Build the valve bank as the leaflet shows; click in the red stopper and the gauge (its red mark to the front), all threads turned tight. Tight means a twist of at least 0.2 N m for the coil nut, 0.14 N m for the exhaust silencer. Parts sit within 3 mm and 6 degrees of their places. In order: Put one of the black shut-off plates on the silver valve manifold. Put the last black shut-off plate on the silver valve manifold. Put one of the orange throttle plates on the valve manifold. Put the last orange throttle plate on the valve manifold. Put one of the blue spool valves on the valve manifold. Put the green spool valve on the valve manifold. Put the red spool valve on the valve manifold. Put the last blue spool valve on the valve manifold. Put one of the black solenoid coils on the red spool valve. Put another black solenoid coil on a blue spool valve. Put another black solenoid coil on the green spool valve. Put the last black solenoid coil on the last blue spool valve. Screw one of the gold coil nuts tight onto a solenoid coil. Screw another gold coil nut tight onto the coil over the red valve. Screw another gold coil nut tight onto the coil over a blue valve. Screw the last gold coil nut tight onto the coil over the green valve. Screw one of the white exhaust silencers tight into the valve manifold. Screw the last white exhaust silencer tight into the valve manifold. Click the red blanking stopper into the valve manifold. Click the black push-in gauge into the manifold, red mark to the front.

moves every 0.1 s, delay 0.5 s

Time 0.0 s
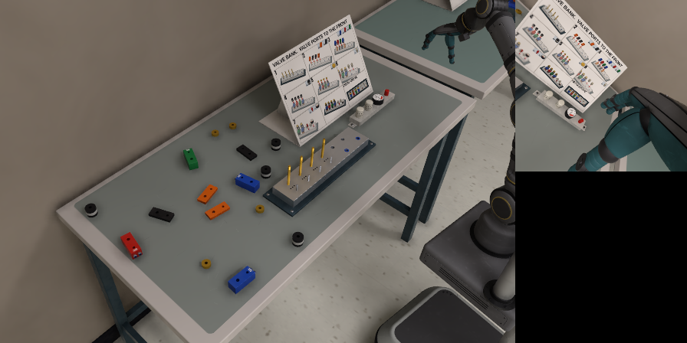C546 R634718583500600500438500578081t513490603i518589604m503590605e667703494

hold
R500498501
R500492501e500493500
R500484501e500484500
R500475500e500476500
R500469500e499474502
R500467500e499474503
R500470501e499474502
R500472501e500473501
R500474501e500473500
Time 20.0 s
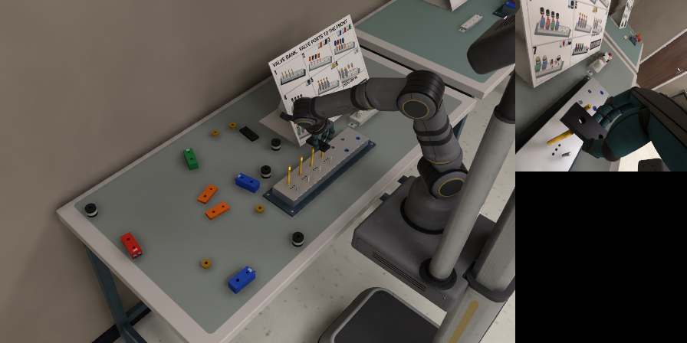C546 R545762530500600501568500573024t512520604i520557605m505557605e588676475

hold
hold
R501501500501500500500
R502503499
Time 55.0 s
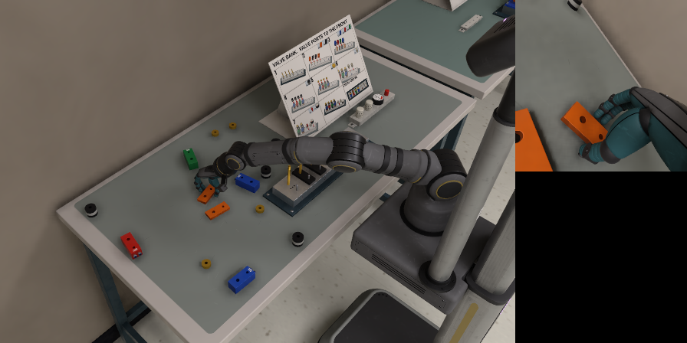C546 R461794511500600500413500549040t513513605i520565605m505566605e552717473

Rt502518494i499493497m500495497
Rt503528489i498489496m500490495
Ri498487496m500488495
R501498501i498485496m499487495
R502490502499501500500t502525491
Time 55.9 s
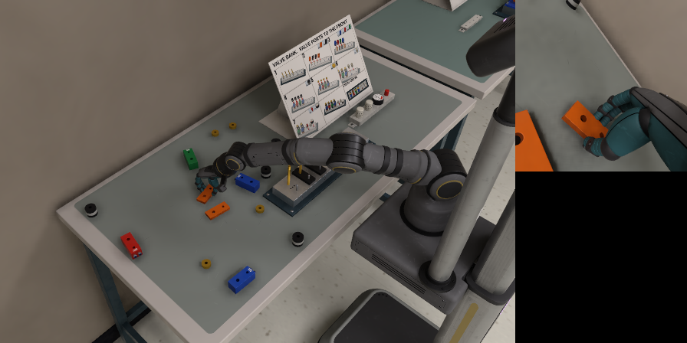C546 R461794511500600501414500550024t513523604i520559605m506560604e552717472

R554461522500539500500e517478458
R564461525500544500500e518482457
R571463527500547500500
R576466527500547500500
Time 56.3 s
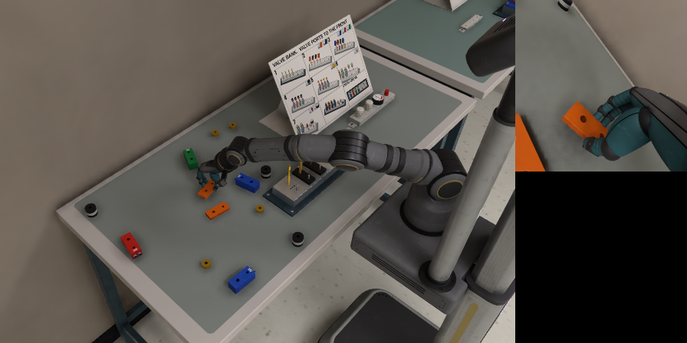C546 R465787513500600500419500558024t513522604i519559605m505559605e554711469

R579469525500545499500
R580472524500544499500
R581474522500542499500
R582477522501542499500
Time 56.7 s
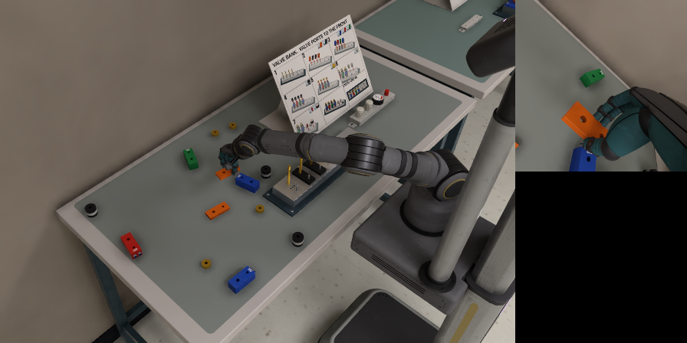C546 R484774520500600500453500588024t513522604i520559605m505559605e560704456

R583480521500541499500e508499487
R583484520500540498500
R580489518500538499500
R571496516500534498500
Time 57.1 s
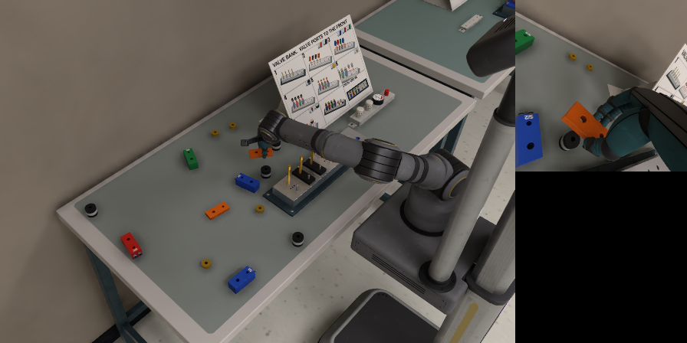C546 R509765528499600499501501600024t513522604i520559605m505559605e566700448

R559503513500529499500
R541510510500520499500
R526514506500513499500
R513512503
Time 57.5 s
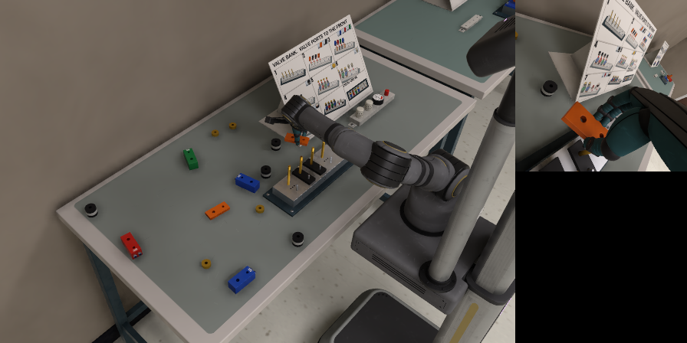C546 R536759535499600500545501589024t513522604i520559605m505559605e568700444

hold
hold
hold
hold
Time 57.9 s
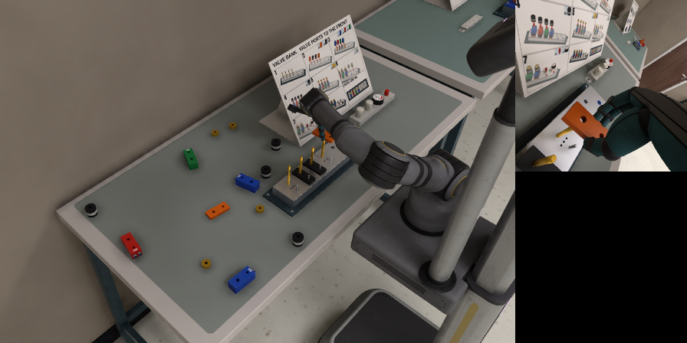C546 R552761538500600500567500574024t513522604i520559605m505559605e567701445

R500501501501500501500
R500503500503500502500
R500505500503499503500
R500506500
R500507501
R500507501
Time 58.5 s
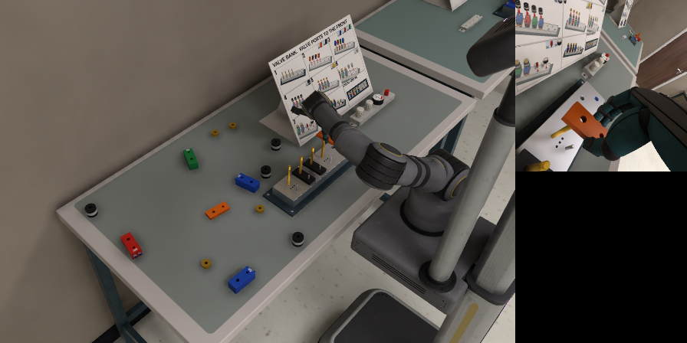C546 R553763538500600500569500573024t513522604i520559605m505559605e566702446

hold
hold
hold
hold
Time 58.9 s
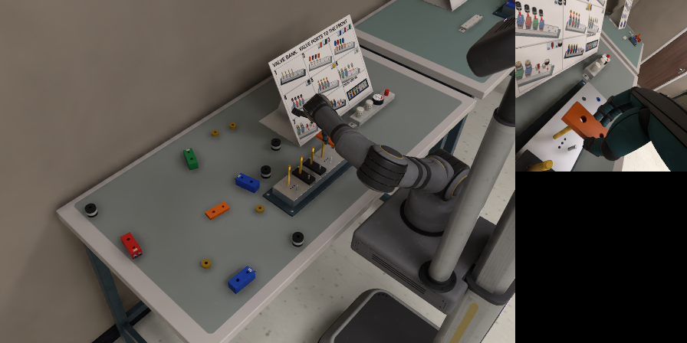C546 R553765538498600503568500573024t513522604i520559605m505559605e567702444

R500508501
R500518501
R500530501
R500536501
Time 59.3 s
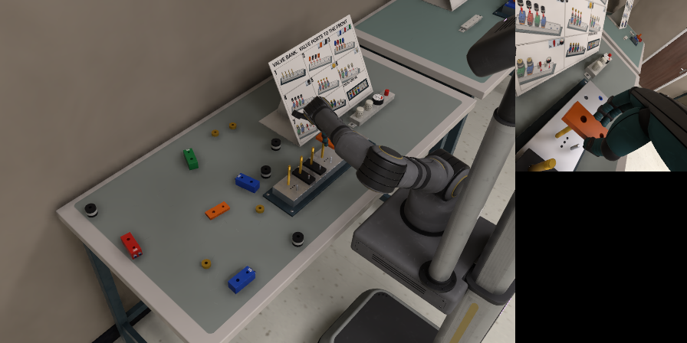C546 R553766538498600503568500573024t512522604i520559605m505559605e566703444

R500540500500500499500
R500536501t503521491i499489497m499490496
R501525501t501506499i500494499m500496500
R501518501t501502500i500496500m500499501
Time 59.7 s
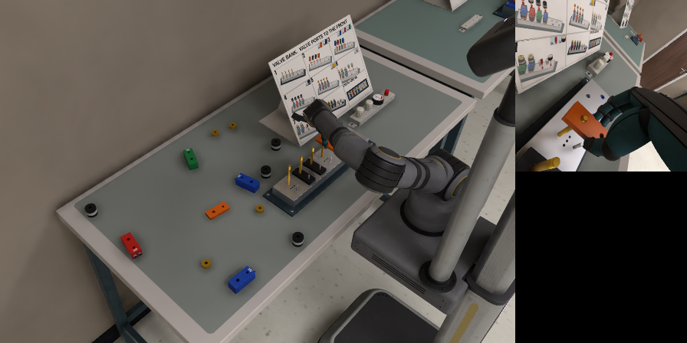C546 R553770538498600503568499573024t512522604i519558605m505559605e565704445

R501512501t499482506i501506502m501507504
Rt499481506i501506502m501507504
Rt499480506i501507502
Rt499490502m500502501
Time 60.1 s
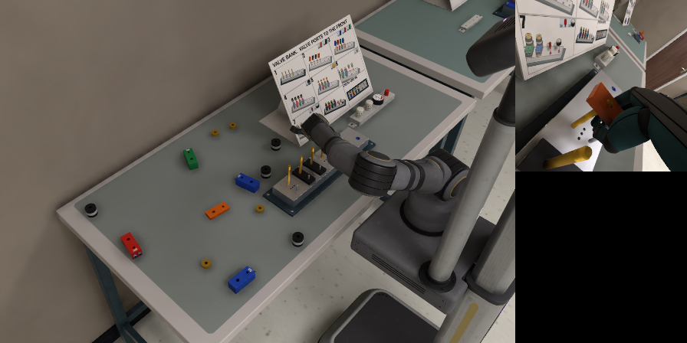C546 R553782538499600503568498573000t514543598i519548603m505547601e562708446

R500500501t500497500
Ri500499500
Rt500499500
hold
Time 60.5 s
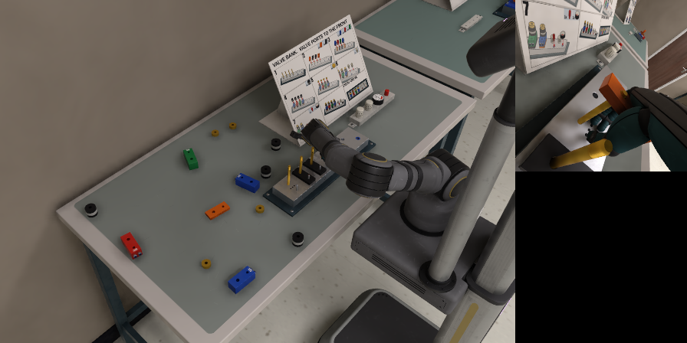C546 R553785538499600503568498573015t513526604i520553605m506553605e561709446

Rt500501501
Rt500499500i500502500m500502500
Rt500493500i500507500m500508500
R501500501500499500500t500485500i500512500m500513500
Rt500484500
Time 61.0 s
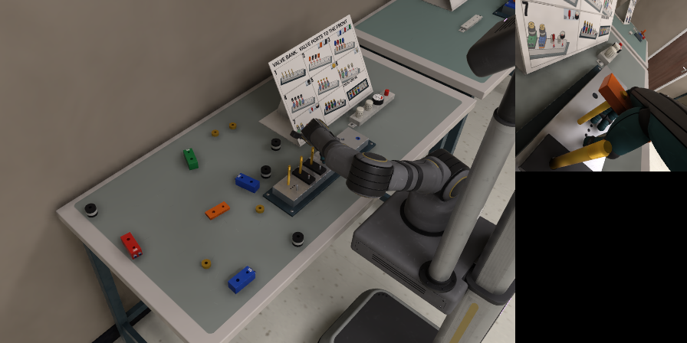C546 R553785538498600503568499573018t513524605i520554606m505554605e561709446

Rt500487499m500506500
R500500501t500495499
Rt500502500
R500495501t500504501
R500488501500501500500
R500481501t500502500
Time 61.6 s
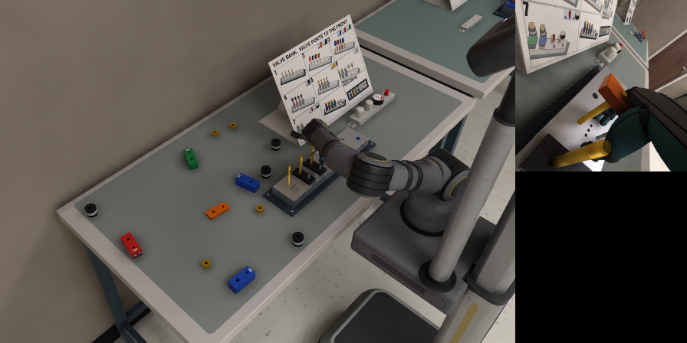C546 R553785538498600503567499574043t513510605i520565606m505566605e561709446

R500476501499501499500
R500473501498500499500
R501471501497500499500
R501473501
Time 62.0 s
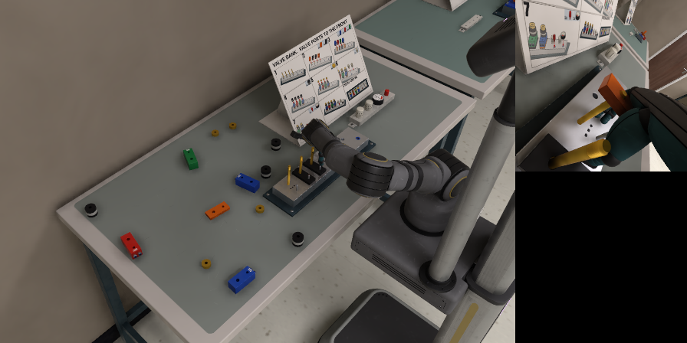C546 R553784538498600503567499574043t513510605i520566606m505566605e562709446

R501477501498500499500
R500485501
R500492501
hold
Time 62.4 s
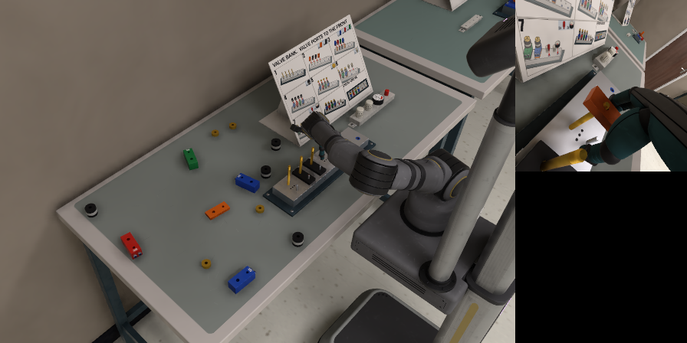C546 R553777538499600502568499573042t513512605i520566606m505566605e564705446

hold
hold
R502500502499499505500i500499500
R503500502499498510500t500506499i500496499m500497499
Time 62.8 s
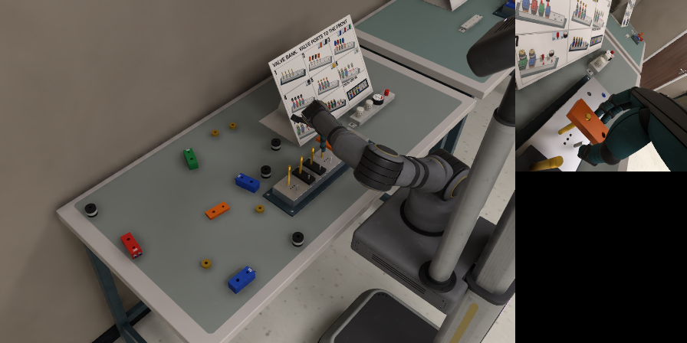C546 R553769538500600500568500574042t513512604i520566606m505566605e565703446

R504500502498498515500t500502500i500498500m500498500
R504500502499498515500t500506500i500497500m500497500
R503500502499498511500t500500501i500501500m500499500
Rt500499500
